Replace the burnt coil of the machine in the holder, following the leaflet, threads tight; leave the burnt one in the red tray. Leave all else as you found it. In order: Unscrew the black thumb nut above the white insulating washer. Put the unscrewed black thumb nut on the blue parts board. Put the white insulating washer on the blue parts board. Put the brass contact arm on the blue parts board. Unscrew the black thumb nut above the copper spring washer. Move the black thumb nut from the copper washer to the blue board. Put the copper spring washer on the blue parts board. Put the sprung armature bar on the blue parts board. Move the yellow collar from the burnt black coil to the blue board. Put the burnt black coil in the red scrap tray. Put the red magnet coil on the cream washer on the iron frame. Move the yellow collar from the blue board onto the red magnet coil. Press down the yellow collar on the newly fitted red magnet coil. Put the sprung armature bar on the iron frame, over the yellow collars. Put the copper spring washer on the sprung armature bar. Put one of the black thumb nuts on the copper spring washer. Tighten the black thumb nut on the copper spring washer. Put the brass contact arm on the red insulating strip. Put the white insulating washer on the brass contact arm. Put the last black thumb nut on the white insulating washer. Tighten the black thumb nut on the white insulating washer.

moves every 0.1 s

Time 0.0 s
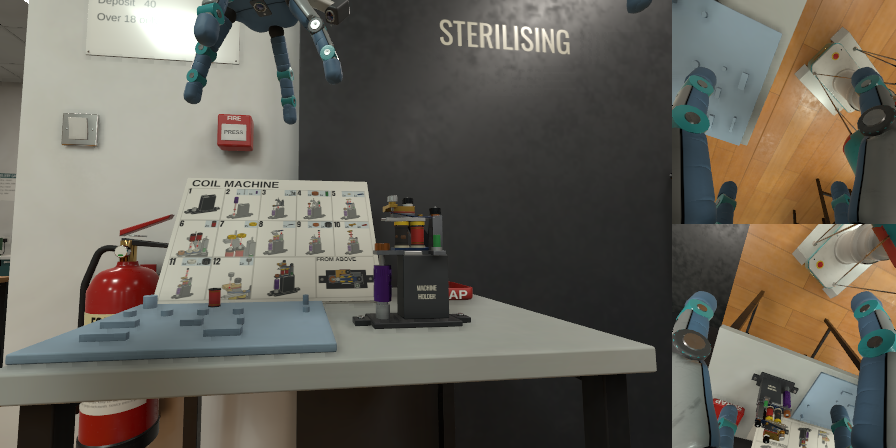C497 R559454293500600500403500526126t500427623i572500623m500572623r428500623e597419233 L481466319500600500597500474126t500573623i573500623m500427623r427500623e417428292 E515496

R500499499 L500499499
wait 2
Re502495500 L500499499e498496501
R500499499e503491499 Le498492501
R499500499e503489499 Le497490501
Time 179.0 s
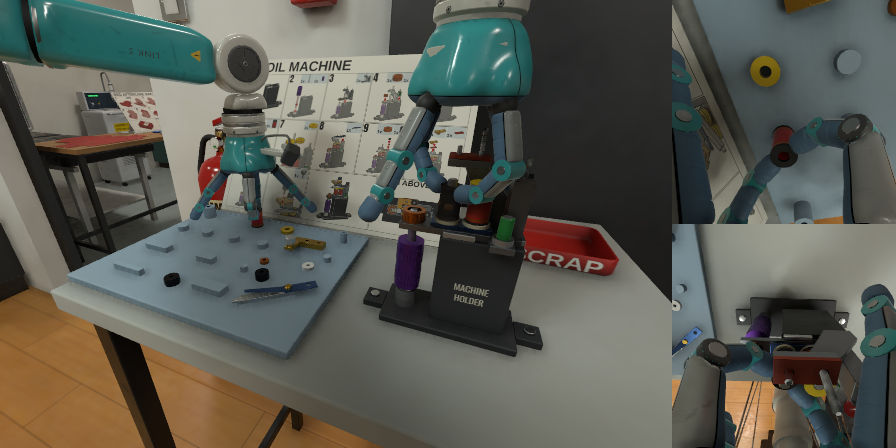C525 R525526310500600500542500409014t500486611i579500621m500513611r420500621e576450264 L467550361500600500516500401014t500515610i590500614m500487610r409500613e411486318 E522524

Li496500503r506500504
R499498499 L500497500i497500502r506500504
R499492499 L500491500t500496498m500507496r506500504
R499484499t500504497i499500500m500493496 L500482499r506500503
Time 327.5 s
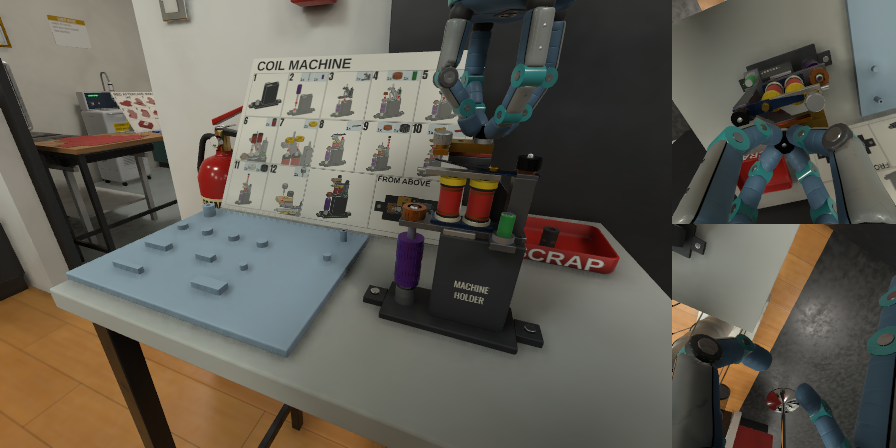C525 R587497278500600500575500434030t500479611i594500611m500522611r407500611e626440217 L531510315500600500400500492010t500512622i511500623m500489623r488500623e461469316 E522524

L499497499500499500500t500493496i489500494m499511494r512500493
L499497499500496500500t500498499i496500498m500504498r504500498
L499497499500490500500t500501500i501500500m500499500r499500500
L500497499500473500500t500502500i502500500m500498500r498500500
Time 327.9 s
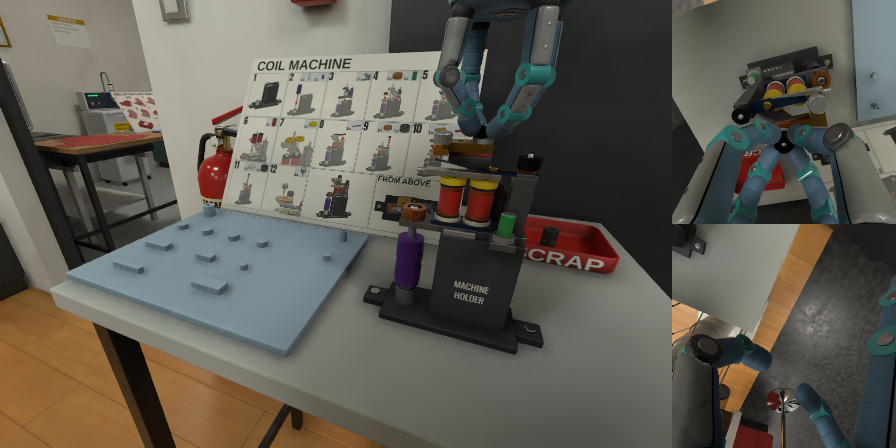C525 R587497278500600500575500434030t500479611i594500611m500522611r407500611e626440217 L531510315500600500401500485012t500513623i513500623m500487623r487500623e460469316 E522524

L500498499500457501500t500503500i503500500m500497500r497500500
L499499499500450501500t500503500r497500500
L499499499500449501500i502500500
L499499499500448500500t500501500i502500500m500497500r498500500
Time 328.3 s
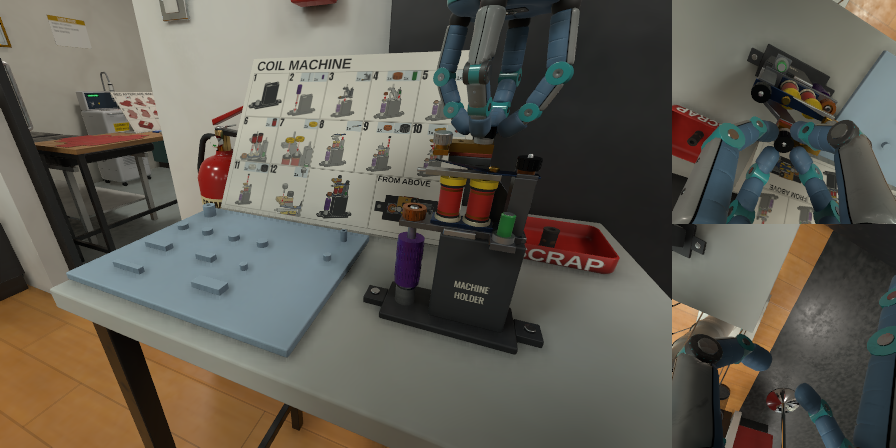C525 R587497278500600500575500434030t500479611i594500611m500522611r407500611e626440217 L531509315500600500435500424018t500516623i515500623m500485623r484500623e461468316 E522524

L500499499500448500500i502500500r498500500
L500499499500448501500t500501500i502500500
L500498499500449501500
L499498499500448500500e498501501
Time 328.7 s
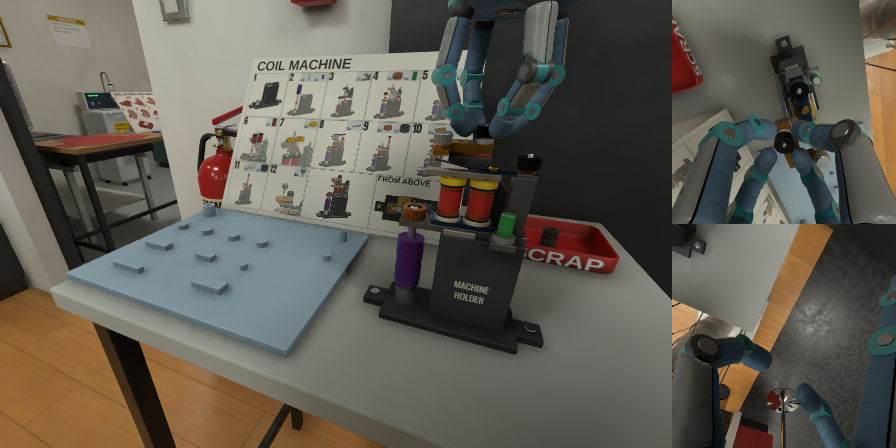C525 R587497278500600500575500434030t500479611i594500611m500522611r407500611e626440217 L531510315500600500516500401021t500517623i517500623m500483623r482500623e460467316 E522524

L499499499500448500500
L499499499500448501500
L500499499500449501500
L500498499500448500500
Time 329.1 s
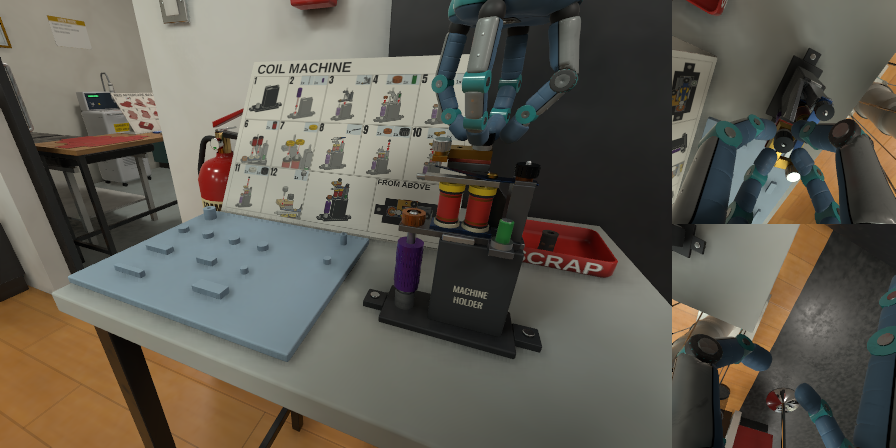C525 R587498278500600500575500434030t500479611i594500611m500522611r407500611e626440217 L531511315500600500581500442021t500518623i518500623m500482623r482500623e460468316 E522524

L499499499500448500500
L499499499500448501500
L500498499500449501500
L500498499500448500500
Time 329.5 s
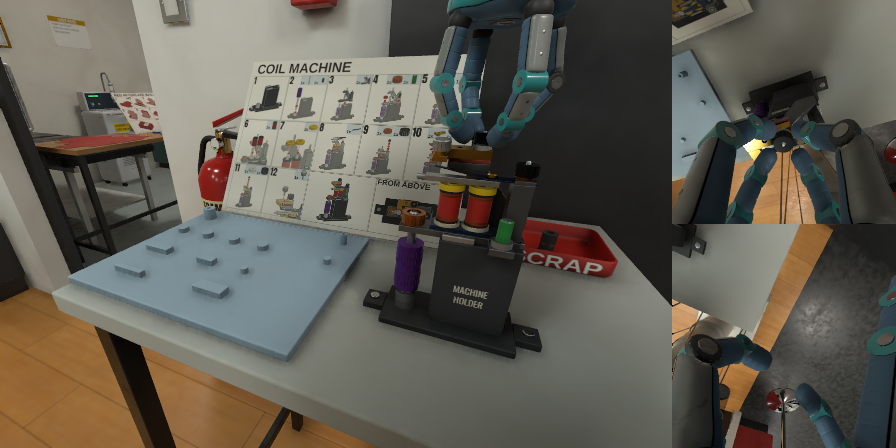C525 R587498278500600500575500434030t500479611i594500611m500522611r407500611e626440217 L531511315500600500600500506021t500518623i518500623m500482623r482500623e460466316 E522524

L499498500500448500500
L499499499500448501500
L500499499500449501500
L500499499500449501500
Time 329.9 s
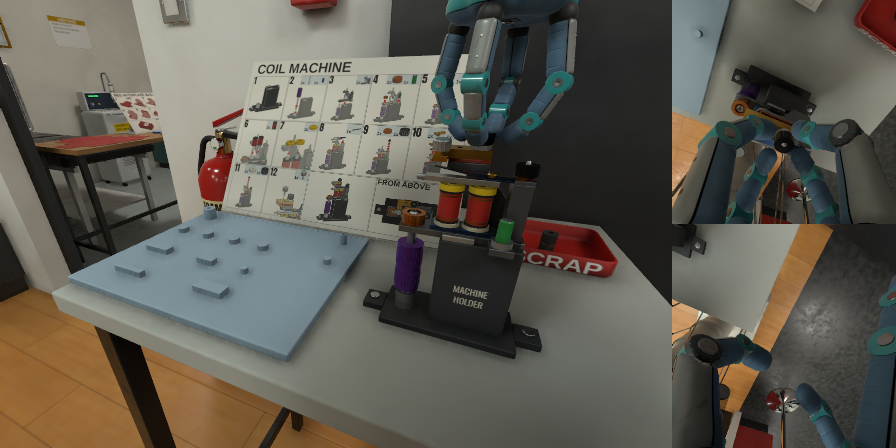C525 R587498278500600500575500434030t500479611i594500611m500522611r407500611e626440217 L531511316500600500559500581021t500518623i518500623m500482623r482500623e460465316 E522524

L500498499500448500500
L500498499500448500500
L500498499500448501500
L499499499500449501500
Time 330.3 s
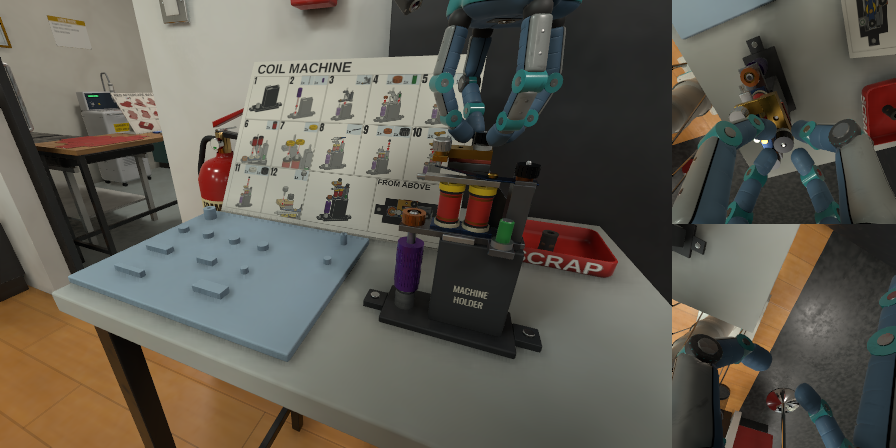C525 R587498278500600500575500434030t500479611i594500611m500522611r407500611e626440217 L531511316500600500485500599021t500518623i518500623m500482623r482500623e460463316 E522524

L499499499500448500500
L499499499500448500500
L500498499500448501500
L500498499500448501500
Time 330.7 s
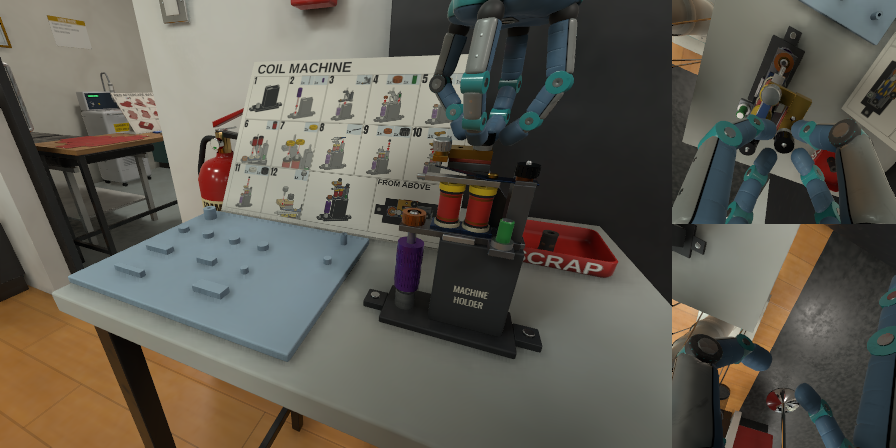C525 R587498278500600500575500434030t500479611i594500611m500522611r407500611e626440217 L531511315500600500426500567021t500518623i518500623m500482623r482500623e460461315 E522524

L500499499500452500500
L499499499500470500500
L499498500500490500500
L500498500500498500500
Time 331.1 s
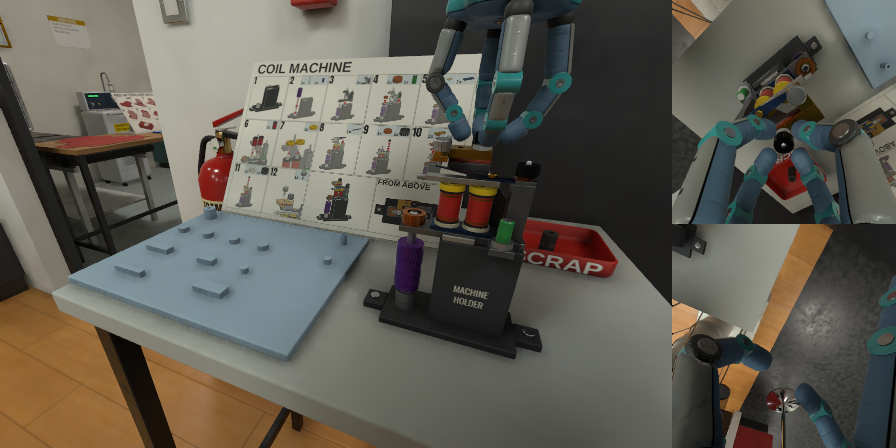C525 R587498278500600500575500434030t500479611i594500611m500522611r407500611e626440217 L531511316500600500404500527021t500518623i518500623m500482623r482500623e460460315 E522524

hold
Lt500497501i496500500m500504500r505500500
L499499499500501500500t500496501i495500500m500505500
L499499499500503500500t500496500m500505500r506500500
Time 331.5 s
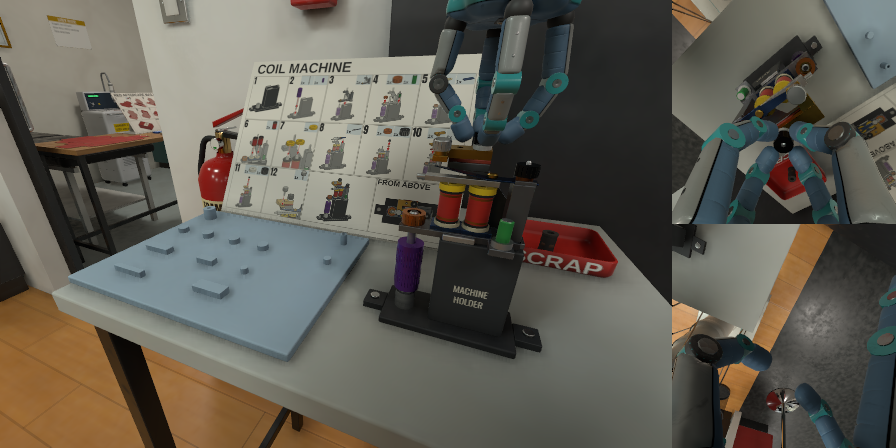C525 R587498278500600500575500434030t500479611i594500611m500522611r407500611e626440217 L531511316500600500404500527017t500515623i515500623m500485623r485500624e460460315 E522524

L500499499500505500500t500498499i498500499m500503499r503500499
L500498499500507500500t500495497i493500496m500508496r508500496
L499498499500514500500t500491495i487500493m500513492r514500492
L499498499500524499500t500489495i484500492m500516491r516500491
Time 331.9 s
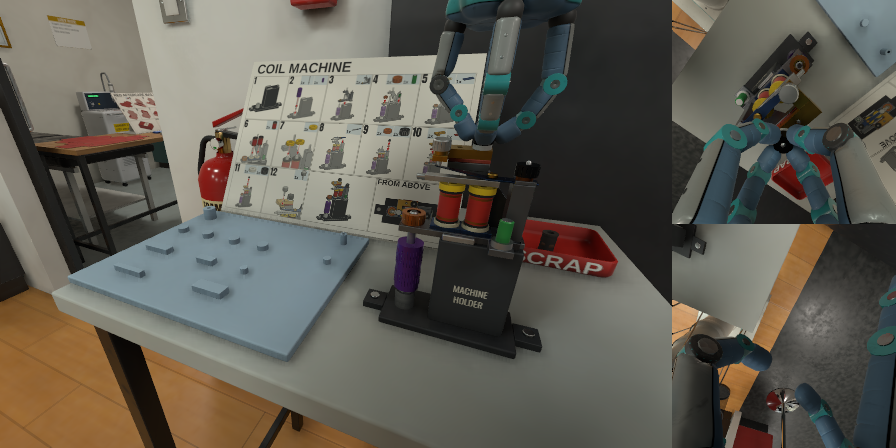C525 R587498278500600500575500434030t500479611i594500611m500522611r407500611e626440217 L531511316500600500408500539012t500512622i513500622m500487623r488500623e460461315 E522524

L500498499500537499500i485500492
L500498499500548500500
L500498499501552500500
L499498499501553499500
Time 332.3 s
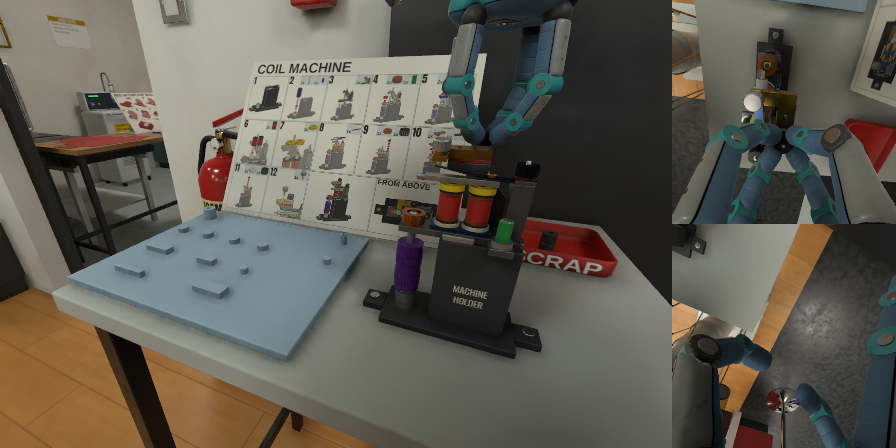C525 R587498278500600500575500434030t500479611i594500611m500522611r407500611e626440217 L531511316500600500461500592010t500512622i512500622m500488622r488500622e460462315 E522524

L499498499500554499500
L500498499500553500500
L500498499500554500500
L500498499500554499500
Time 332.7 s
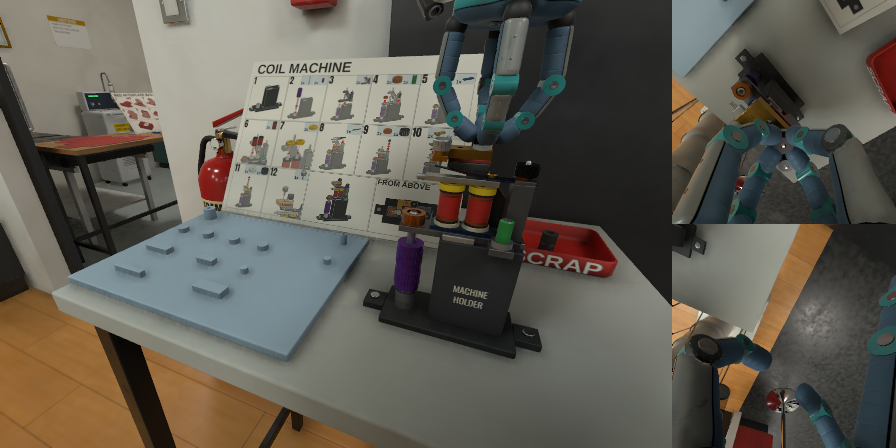C525 R587498278500600500575500434030t500479611i594500611m500522611r407500611e626440217 L531511316500600500530500595010t500511622i512500622m500488622r488500622e460464316 E522524

L500498499500554499500
L500498499500554499500
L500498499500553499500
L500498499500553499500
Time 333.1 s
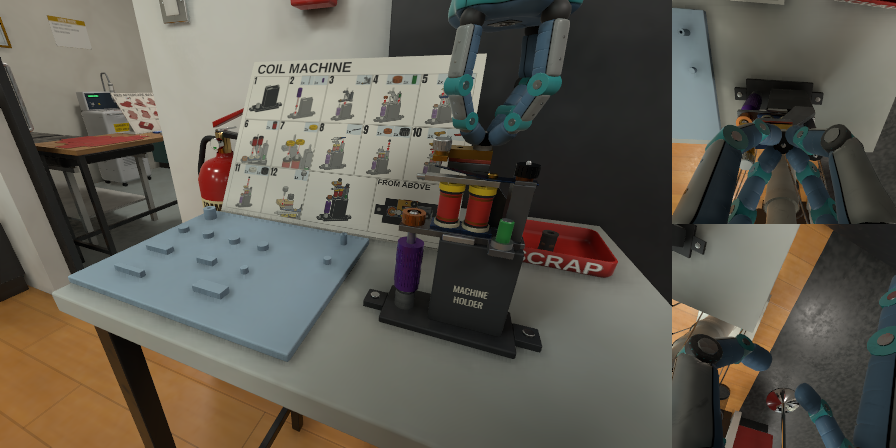C525 R587498278500600500575500434030t500479611i594500611m500522611r407500611e626440217 L531511316500600500594500535010t500511622i512500622m500488622r488500622e460465316 E522524

L500498499501554499500
L500498499501554499500
L500498499500553500500
L500498499500553500500
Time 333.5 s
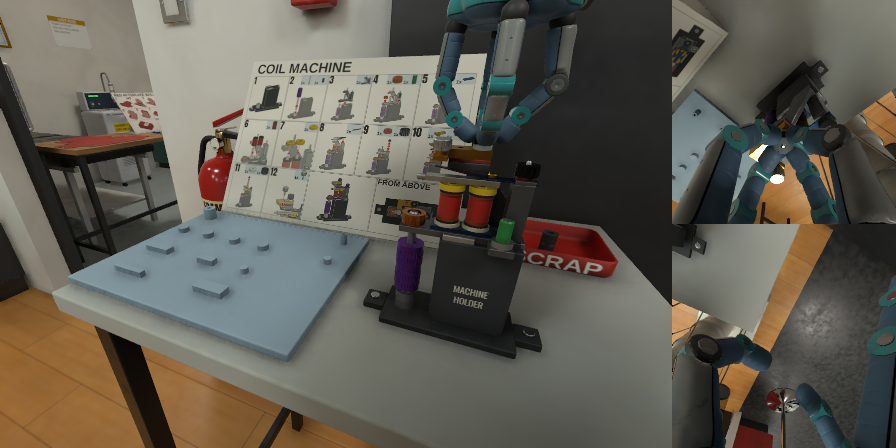C525 R587498278500600500575500434030t500479611i594500611m500522611r407500611e626440217 L531511315500600500594500465010t500511622i512500622m500488622r488500622e460467316 E522524

L500498499500553499500
L500498499500554499500
L500498499500554499500
L500498499500554500500
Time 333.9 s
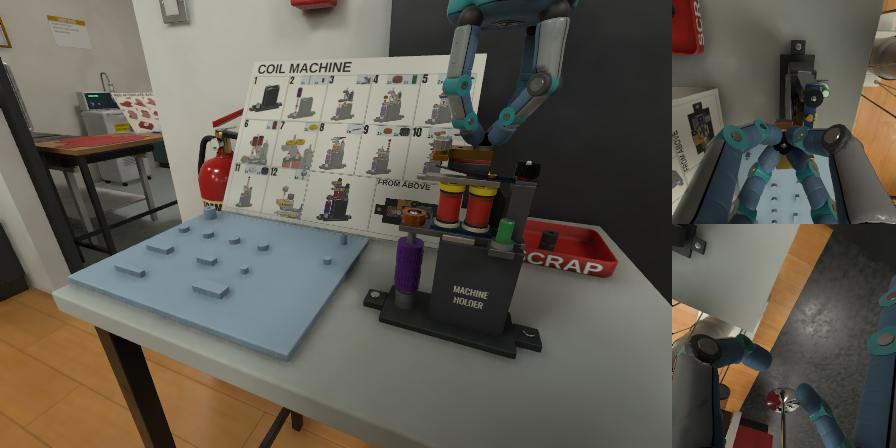C525 R587498278500600500575500434030t500479611i594500611m500522611r407500611e626440217 L531511315500600500531500405010t500511622i512500622m500488622r488500623e460468316 E522524

L500498499501554500500
L500498499500554499500
L500498499500553499500
L500498499500554499500
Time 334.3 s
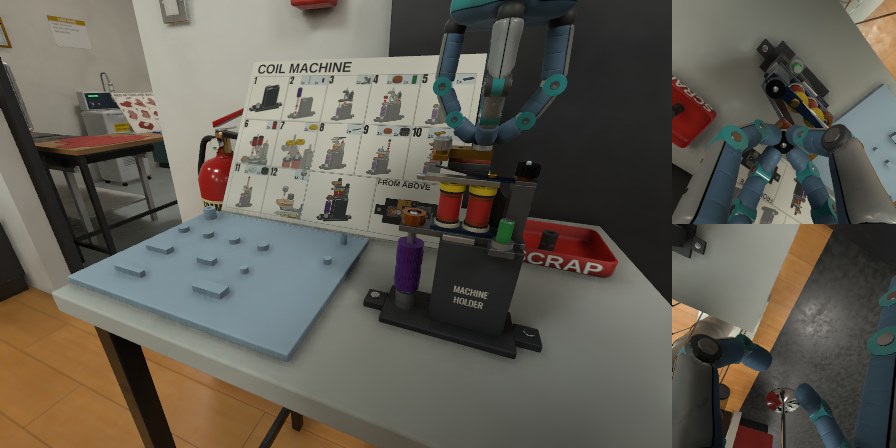C525 R587498278500600500575500434030t500479611i594500611m500522611r407500611e626440217 L531511315500600500452500412010t500512622i512500622m500488622r488500622e460469316 E522524

L500498498500554500500
L500498499500554500500
L500498499501554499500
L499498499501550499500t500490494m500514493
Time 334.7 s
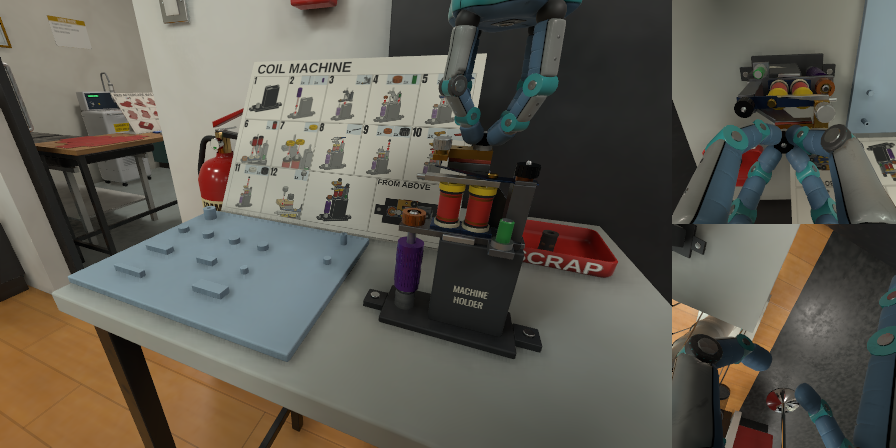C525 R587498278500600500575500434030t500479611i594500611m500522611r407500611e626440217 L531511316500600500406500465010t500512622i512500622m500488622r488500622e460469316 E522524

L499498499500531500500
hold
hold
L500498498500500500500
Lt500493496i490499495m500511494r511499494
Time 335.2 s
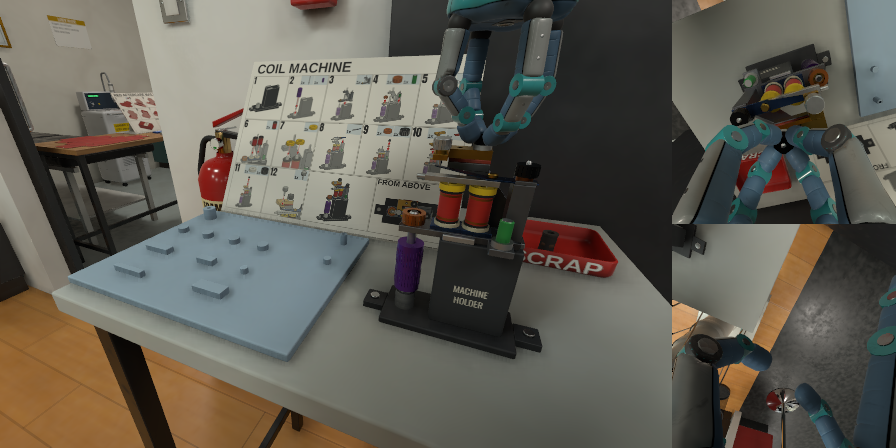C525 R587498278500600500575500434030t500479611i594500611m500522611r407500611e626440217 L531511315500600500400500492010t500511622i512500622m500488623r488500623e460469316 E522524

L500498499500496500500t500498498i496500498m500504498r504500498
L500498499500489500500t500501500i501500500m500499500r499500500
L499498498500473500500t500502500i502500500m500498500r498500500
L499499499500457500500t500503500i503500500m500497500r497500500
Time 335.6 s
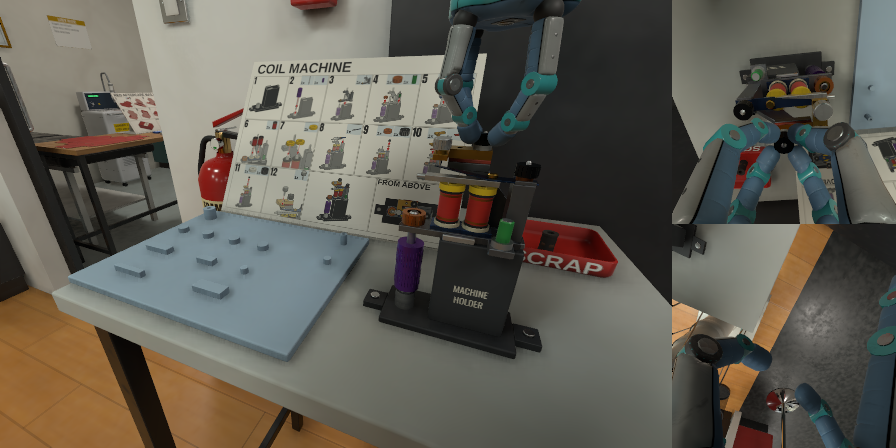C525 R587498278500600500575500434030t500479611i594500611m500522611r407500611e626440217 L531511315500600500407500463015t500514622i514500622m500486623r486500623e460469316 E522524

L500499499500450501500m500497500
L500498499500449501500
L500498499500448500500t500501500m500498500r498500500
L499499499500448500500t500501500i502500500r498500500
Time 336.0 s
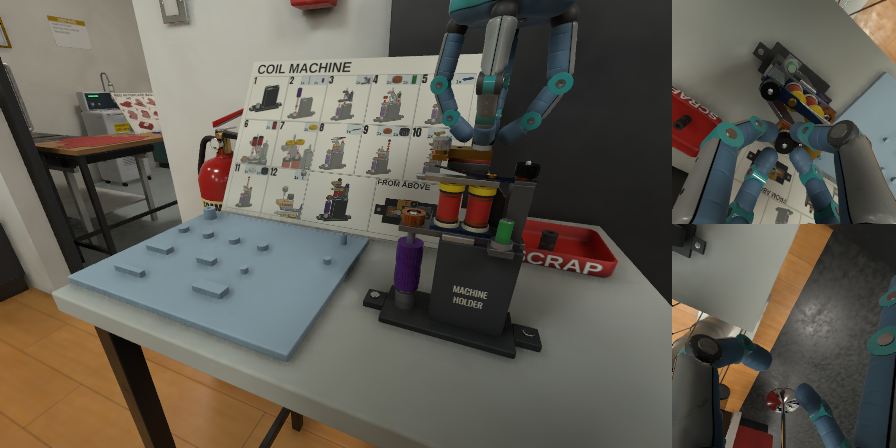C525 R587498278500600500575500434030t500479611i594500611m500522611r407500611e626440217 L531511315500600500460500409019t500516622i516500623m500483623r484500623e460468316 E522524

L499499499500448500500t500502500m500499500
L500499500500449501500t500502501i502500501
L500499500500449501500
L499499499500448500500
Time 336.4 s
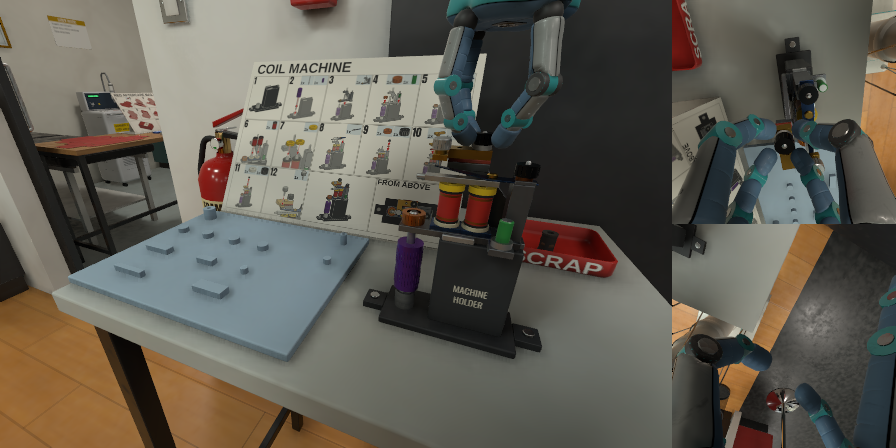C525 R587498278500600500575500434030t500479611i594500611m500522611r407500611e626440217 L531511316500600500535500406022t500518623i518500623m500483623r483500623e460467316 E522524

L499498499500448500500e498503501
L499498499500448500500
L500499499500449501500
L500499499500449501500
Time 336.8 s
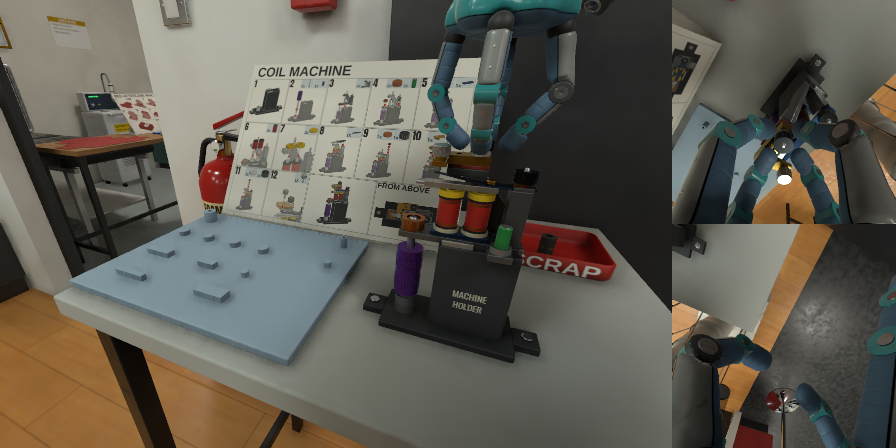C525 R587499279500600500575500434030t500479611i594500611m500522611r407500611e626441218 L531513316500600500587500450022t500518623i518500623m500482623r483500623e460469316 E522524

L500498499500448500500
L499498499500448500500
L499499499500448501500
L500499499500448501500
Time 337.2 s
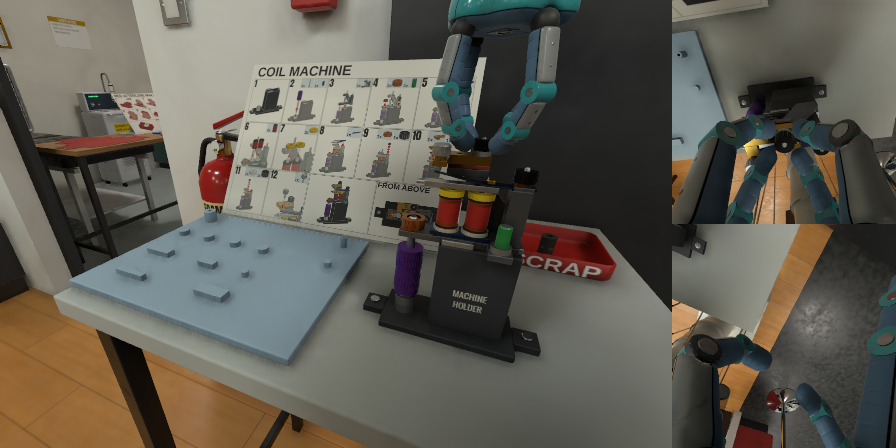C525 R587499278500600500575500434030t500479611i594500611m500522611r407500611e626440218 L531513315500600500594500535022t500518623i518500623m500482623r483500623e460468316 E522524

L500499499500448500500
L499498499500448500500
L499498499500448501500
L500498499500449501500
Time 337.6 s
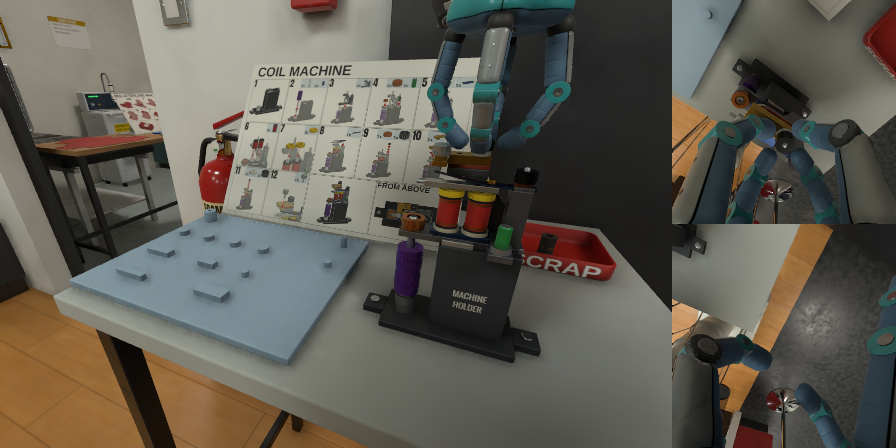C525 R587499279500600500575500434030t500479611i594500611m500522611r407500611e626440217 L531512315500600500542500591022t500518623i518500623m500482623r483500623e460466316 E522524

L500499499500449500500
L500499499500448500500
L499499499500448501500
L500498499500449501500
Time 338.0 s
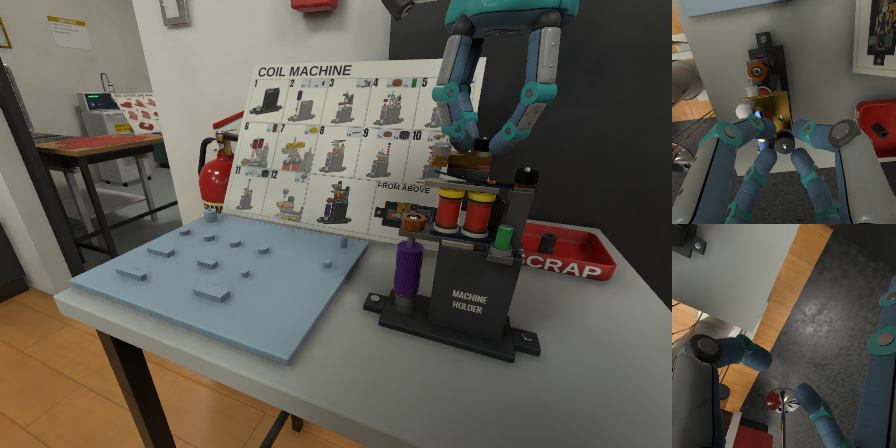C525 R587499278500600500575500434030t500479611i594500611m500522611r407500611e626440217 L531513315500600500466500594022t500518623i518500623m500482623r483500623e460465316 E522524

L500498499500448500500
L499499499500448500500
L499499499500449500500
L500498499500452501500
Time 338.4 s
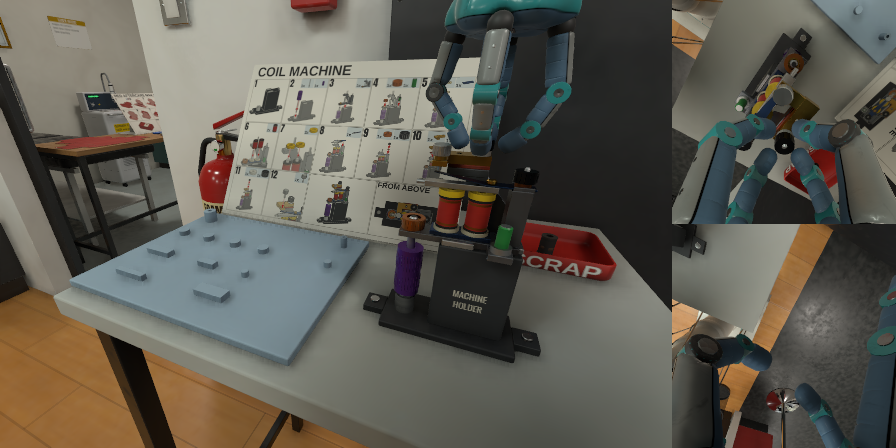C525 R587499278500600500575500434030t500479611i594500611m500522611r407500611e626440217 L531512315500600500410500543022t500518623i518500623m500482623r483500623e459463316 E522524

L500498499500470501500
L500499499500489500500
hold
hold
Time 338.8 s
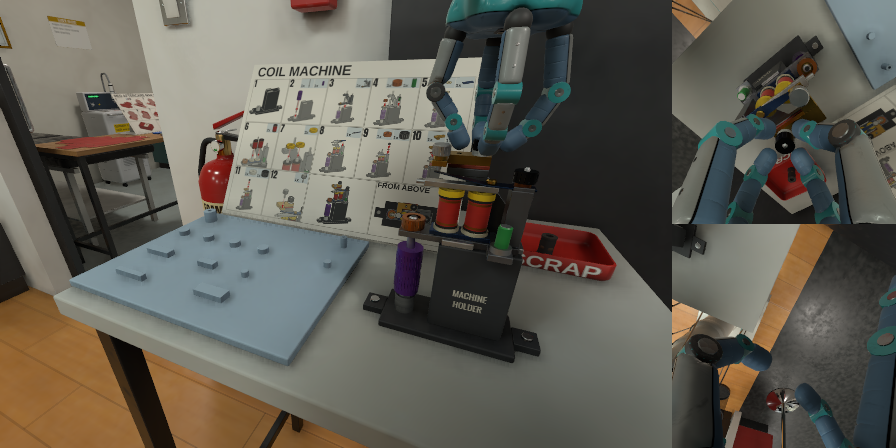C525 R587499278500600500575500434030t500479611i594500611m500522611r407500611e626440217 L531512315500600500403500526022t500518623i518500623m500482623r483500623e460462315 E522524

L499498500500502500500t500496500i495500500m500504500r504500500
L499498500500503500500t500495500i494500500m500505500
L500499499500504500500t500495500i494500500r505500500
L500499499500507500500t500498499i497500498m500502499r502500499
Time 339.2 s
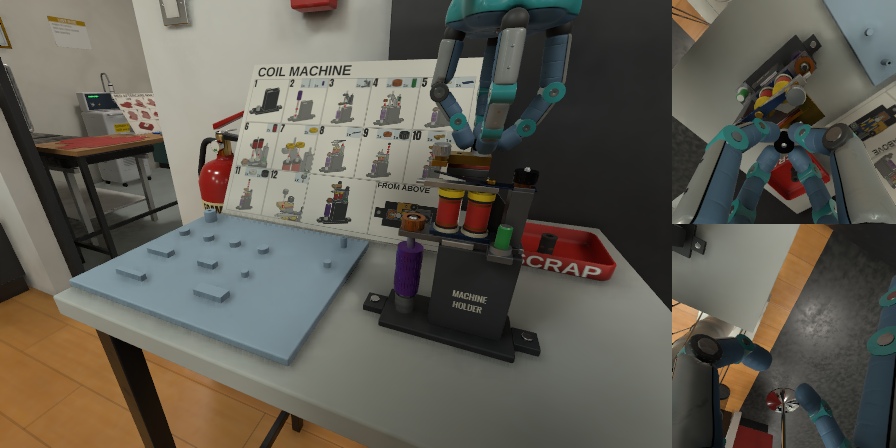C525 R587499278500600500575500434030t500479611i594500611m500522611r407500611e626440217 L531512315500600500405500530014t500514623i514500624m500486623r486500623e460462315 E522524

L500499499500514500500t500495497i492500495m500507496r507500496
L499499499500524500500t500491495i486500492m500513493r513500493
L499498499500537499500t500489494i484500491m500515491r515500491
L500498499500547499500i485500492m500514492r515500492
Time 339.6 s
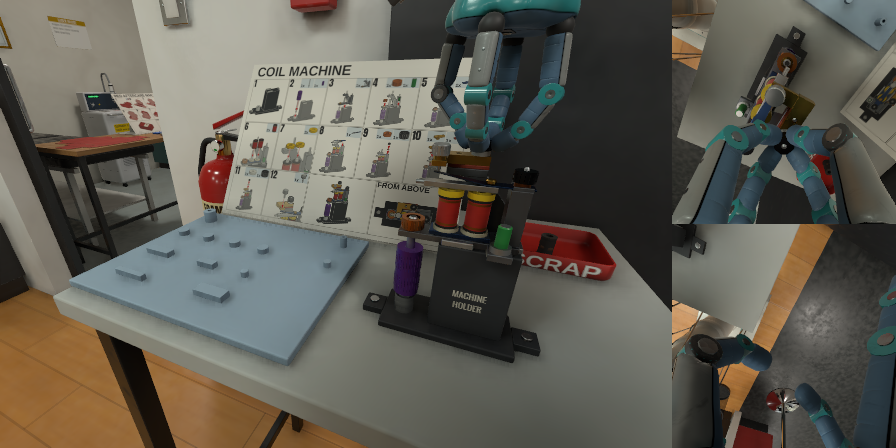C525 R587499279500600500575500434030t500479611i594500611m500522611r407500611e626440217 L531513315500600500428500569010t500512622i512500622m500488622r488500622e460463316 E522524

L500498499500552499500t500491495
L500497499501554499500r514500493
L499497499501554499500
L499498499500554500500
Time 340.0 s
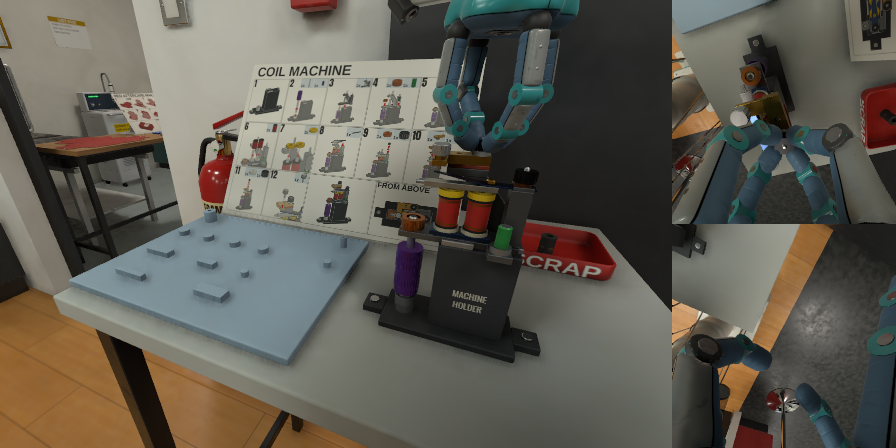C525 R587499279500600500575500434030t500479611i594500611m500522611r407500611e626440217 L531513316500600500500500600010t500512622i511500622m500488622r488500622e459465316 E522524

L499498499500553500500
L499497499500553499500
L499497499500553499500
L499498500501554499500
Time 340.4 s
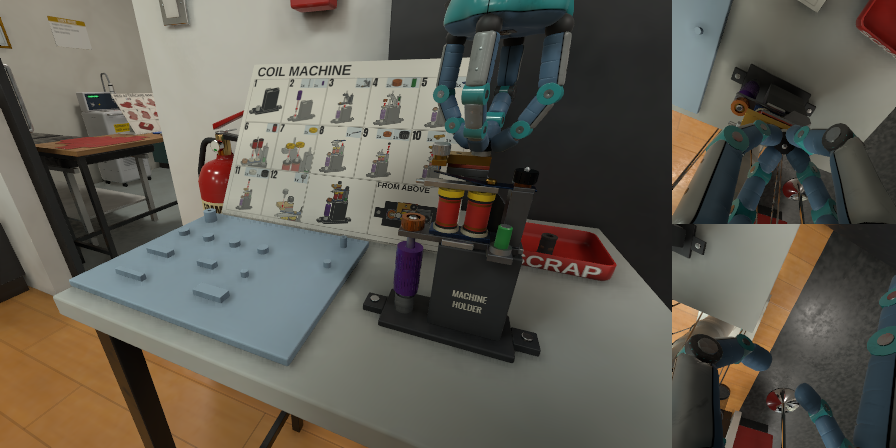C525 R587499278500600500575500434030t500479611i594500611m500522611r407500611e626440217 L531513316500600499565500576010t500512622i511500622m500488622r488500622e460466316 E522524

L499498500501554499500
L499497500500554500500
L500497500500554500500
L500498500500553499500
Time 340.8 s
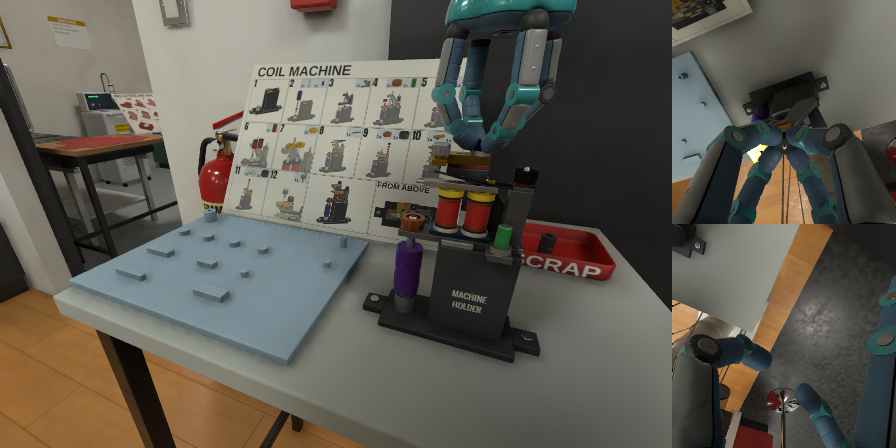C525 R587499278500600500575500434030t500479611i594500611m500522611r407500611e626440217 L531513316500600500600500495010t500512622i511500622m500488622r488500622e460467316 E522524

L500498499500553499500i487500493r515500491
L500497499501554499500
L500497500501554499500
L500497500500554499500
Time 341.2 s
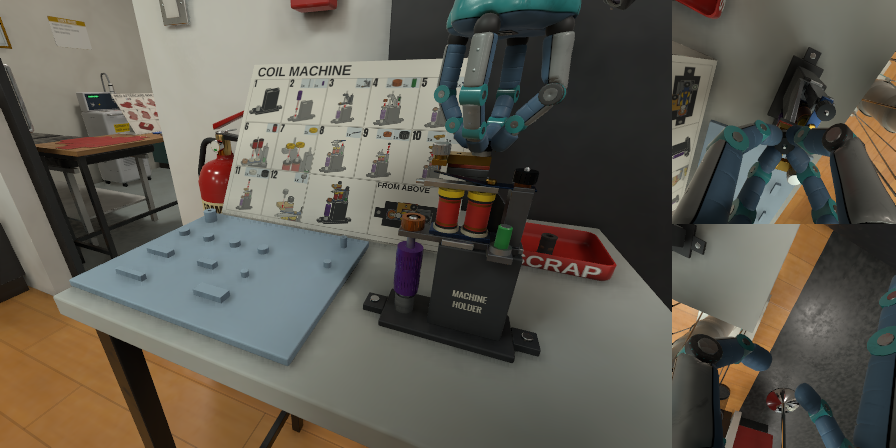C525 R587499279500600500575500434030t500479611i594500611m500522611r407500611e626440217 L531513316500600500573500431010t500512622i511500622m500488622r488500622e460468316 E522524

L500497500500553500500
L500497500500553499500
L500497499500554499500
L500497499501554499500
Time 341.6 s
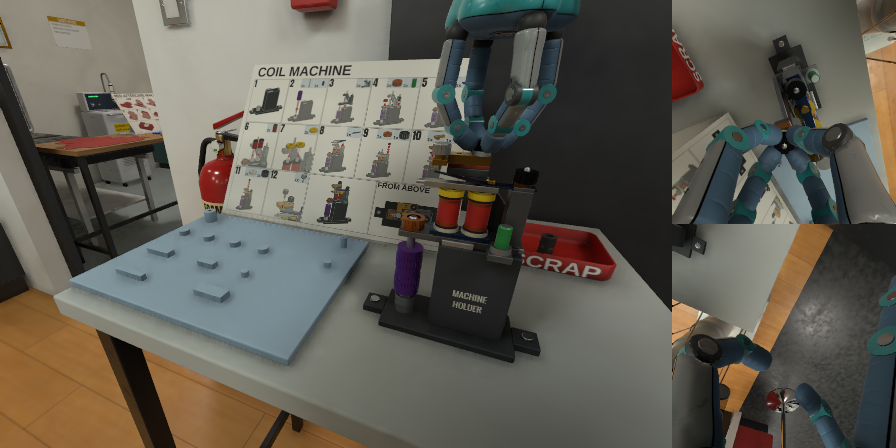C525 R587499278500600500575500434030t500479611i594500611m500522611r407500611e626440217 L531513316500600500490500400010t500512622i512500622m500488622r488500622e460469316 E522524

L500497499501553500500
L500497499500553500500
L500497499500554499500
L500497499500554499500
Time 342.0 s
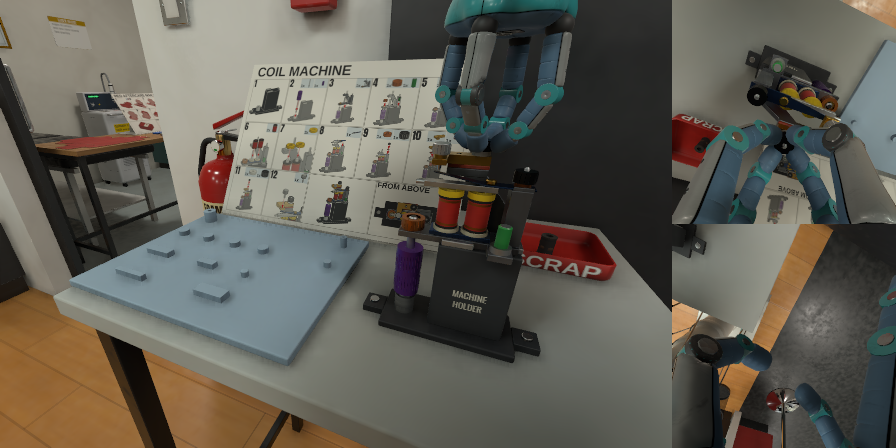C525 R587499279500600500575500434030t500479611i594500611m500522611r407500611e626440217 L531513316500600500421500438010t500512622i512500622m500488622r488500622e460470316 E522524

L500497499500554499500
L500497499500550500500
L500497499501531500500
hold
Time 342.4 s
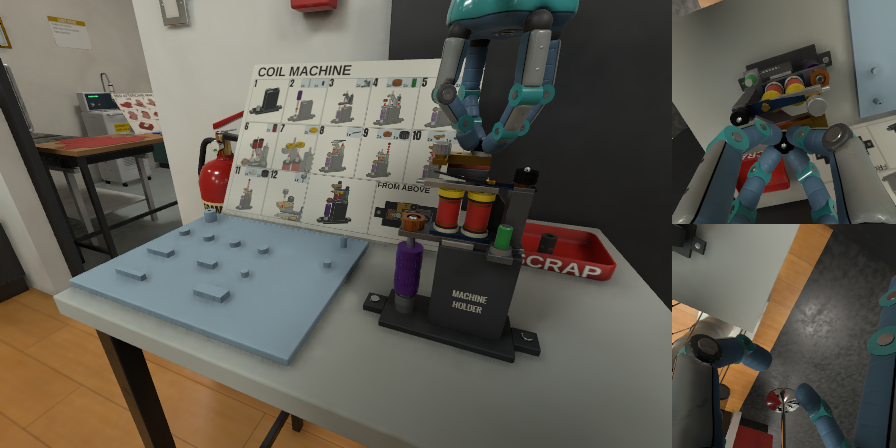C525 R587499278500600500575500434030t500479611i594500611m500522611r407500611e626440217 L531513316500600500400500490010t500512622i512500622m500488622r488500622e461470316 E522524

L500497499500502500500
hold
hold
L500497499500496500500t500493496i489500494m500510495r511500494
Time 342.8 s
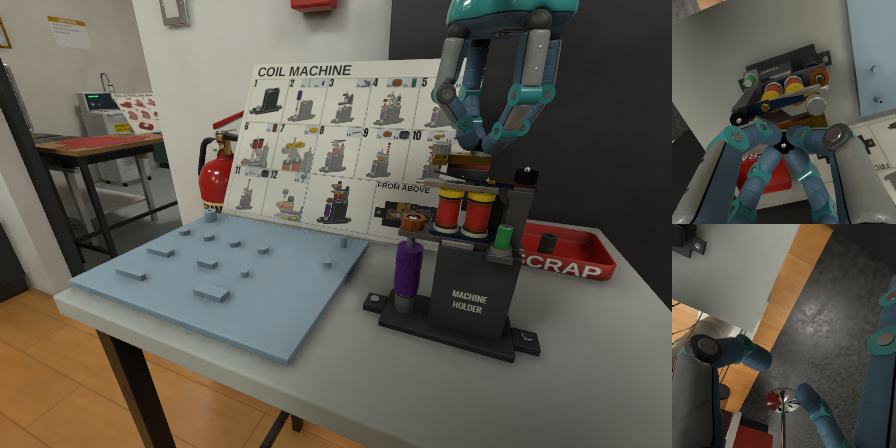C525 R587499278500600500575500434030t500479611i594500611m500522611r407500611e626440217 L531513316500600500400500492010t500512622i512500622m500488622r488500622e461470316 E522524

L500497499500489500500t500498499i496500498m500503498r504500498
L500497499500473500500t500501500i501500500m500499500r499500500
L500497499500457500500t500502500i502500500m500498500r498500500
L499498498500450500500t500502500i503500500m500497500r497500500
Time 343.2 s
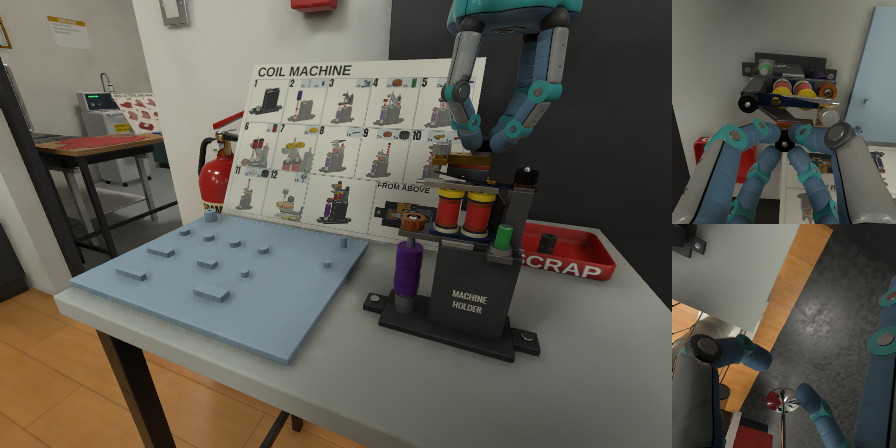C525 R587499279500600500575500434030t500479611i594500611m500522611r407500611e626440217 L531512316500600500416500446014t500514623i514500623m500487622r486500622e460470316 E522524

L499499498500448501500
L499499499500448501500
L499499499500449501500
L499499499500448500500t500501500i502500500m500499500r499500500
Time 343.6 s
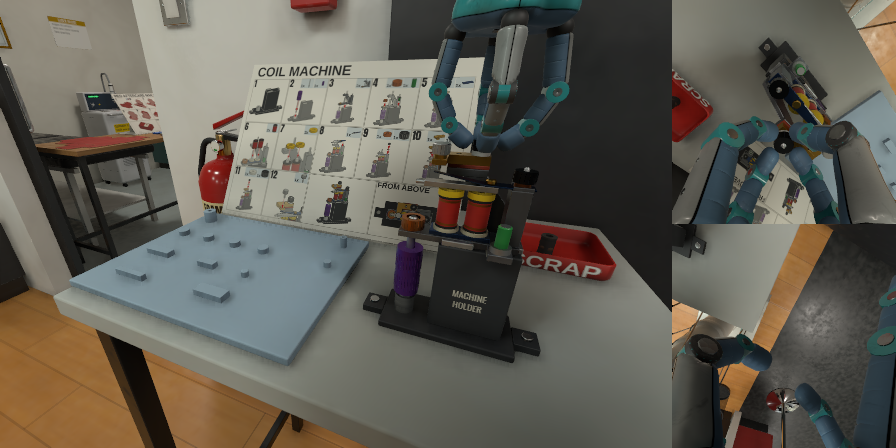C525 R587499278500600500575500434030t500479611i594500611m500522611r407500611e626441217 L531512315500600500468500405017t500515623i516500623m500485622r484500622e460469316 E522524

L499499499500448500500t500502500m500498501e498503501
L499499499500448500500r498500500
L500499499500448501500m500498501r498500501
L499499500500449501500t500501501
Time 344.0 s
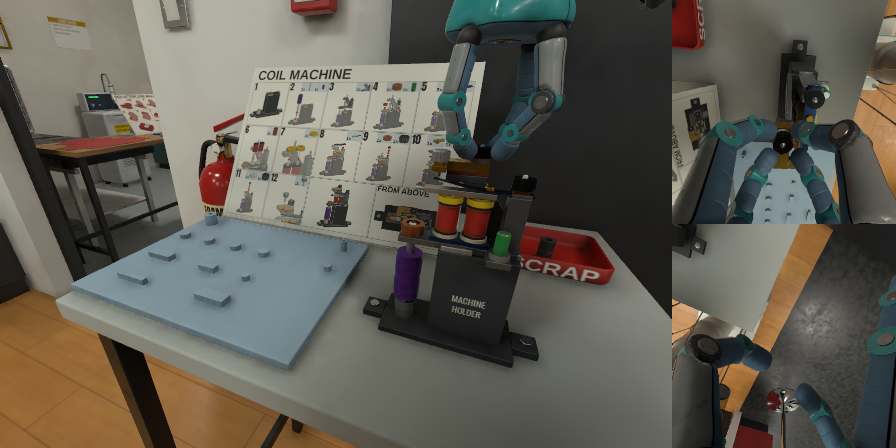C525 R587501278500600500575500434030t500479611i594500611m500522611r407500611e626441218 L531514315500600500545500411020t500517623i517500623m500483623r483500622e460470316 E522524

L500498499500449500500
L499499499500448500500i501500500
L499499499500448501500
L500498499500448501500
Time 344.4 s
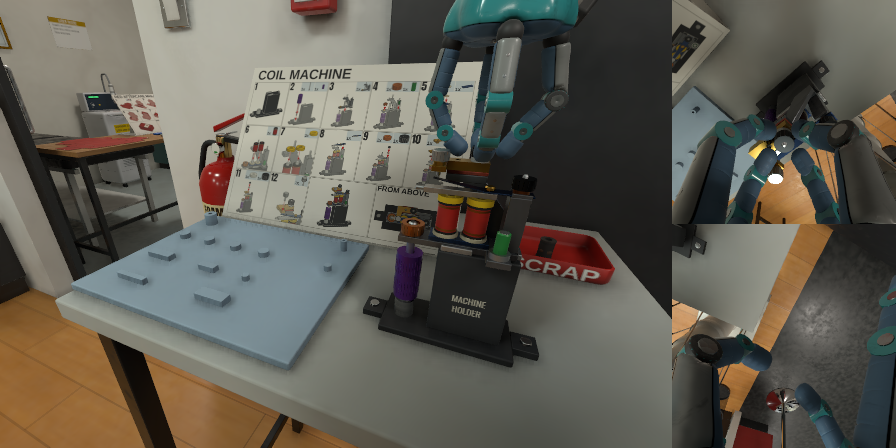C525 R587501278500600500575500434030t500479611i594500611m500522611r407500611e626441218 L531514315500600500597500478022t500518623i518500623m500482623r482500623e460470316 E522524

L500498499500448500500
L500498499500449500500
L499498499500448500500
L500498499500448500500
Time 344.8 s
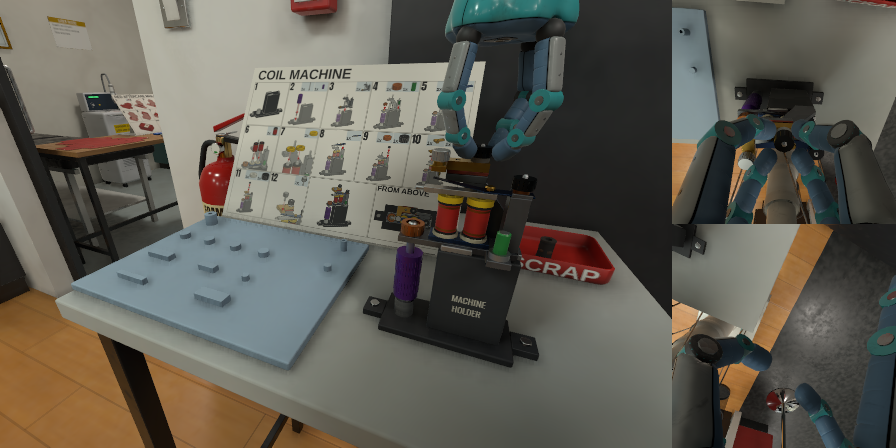C525 R587501279500600500575500434030t500479611i594500611m500522611r407500611e626441218 L531514315500600500585500553022t500518623i518500623m500482623r482500623e460468316 E522524

L500499499500448501500
L499499500500449501500
L499499499500448501500
L499498499500448500500
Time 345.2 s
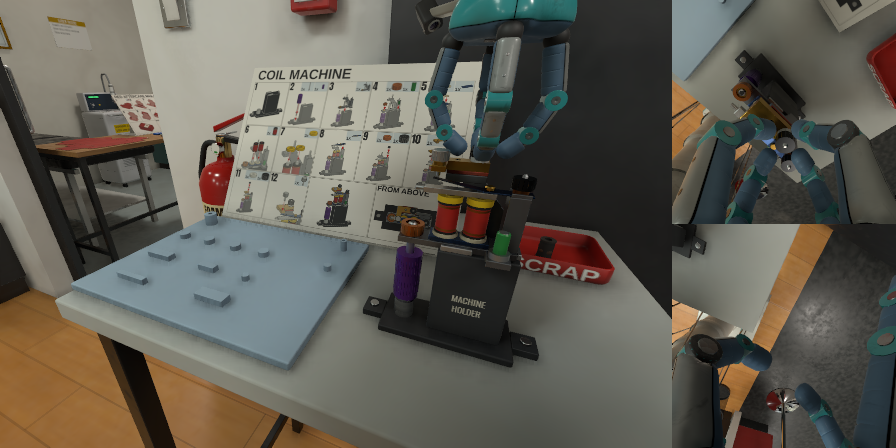C525 R587501279500600500575500434030t500479611i594500611m500522611r407500611e626441218 L531514315500600500523500597022t500518623i518500623m500482623r482500623e460467316 E522524

L500498499500448500500
L500499499500448501500
L500499499500448501500
L500498499500449500500
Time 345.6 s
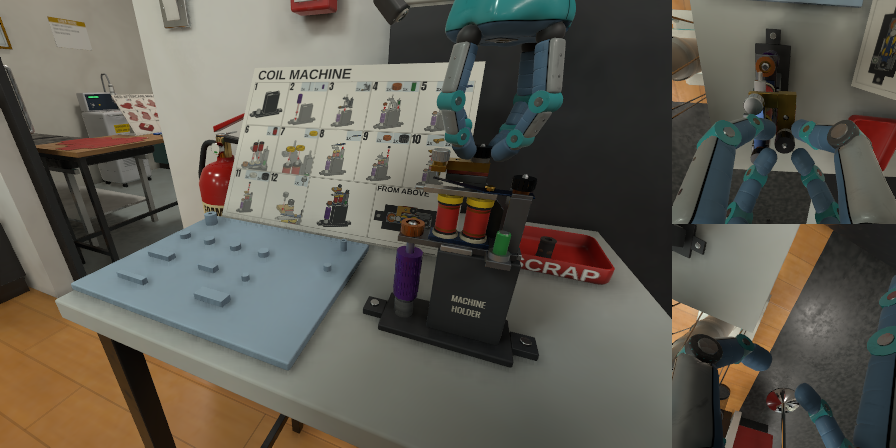C525 R587501278500600500575500434030t500479611i594500611m500522611r407500611e626441218 L531514315500600500456500590022t500518623i518500623m500482623r482500623e460466316 E522524

L499498499500449500500
L499499499500448500500
L500499499500451501500
L500499499500470501500
